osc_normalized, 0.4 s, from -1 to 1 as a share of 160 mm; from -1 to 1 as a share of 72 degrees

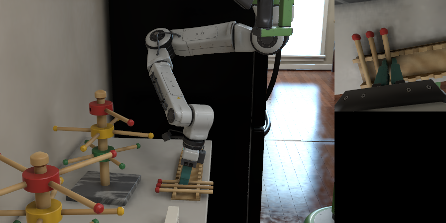R 640 70 24, 20 -7 -98, -33 -94 0, 12. Base. Camera 1017 1441 671, -22 -93 -28, -97 23 -1

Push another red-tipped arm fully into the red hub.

[-0.008, 0.002, 0.041, 0.000, 0.000, 0.000, 1.00, 0.000, 0.000, 0.000]
